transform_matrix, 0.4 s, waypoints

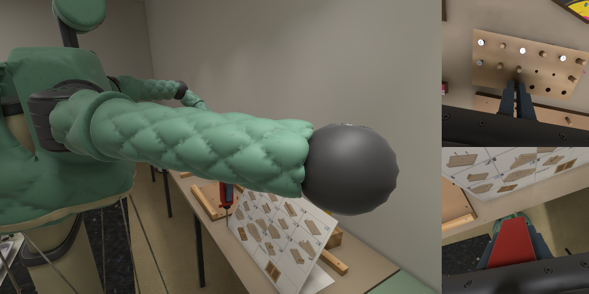R 480 -126 1048, -1 0 -100, 2 -100 0, 42. L 681 307 850, 0 0 -100, 15 -99 0, 6. Base. Camera 250 -824 1515, 27 89 -36, 95 -31 -3
right matrix: 1.000 0.023 -0.006 0.480 0.023 -1.000 0.000 -0.126 -0.006 0.000 -1.000 1.048; gripper: 0.042
left matrix: 0.989 0.150 0.000 0.681 0.150 -0.989 0.001 0.307 0.000 -0.001 -1.000 0.850; gripper: 0.006
base: 0.000 0.000 0.000

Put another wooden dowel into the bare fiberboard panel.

right matrix: 1.000 0.023 -0.005 0.480 0.023 -1.000 -0.001 -0.126 -0.005 0.001 -1.000 1.050; gripper: 0.032
left matrix: 0.989 0.151 0.001 0.642 0.151 -0.989 0.001 0.290 0.001 -0.001 -1.000 0.874; gripper: 0.000
